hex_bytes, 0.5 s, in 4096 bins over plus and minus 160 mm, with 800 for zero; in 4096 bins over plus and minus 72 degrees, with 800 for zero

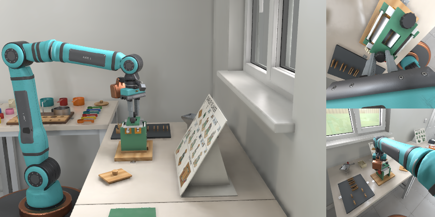R -140 429 1650, 0 100 0, -68 0 -73, 25. Camera 586, 0 24 97, 100 2 0

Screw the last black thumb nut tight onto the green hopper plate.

80E8078017FE7FEE79FFF
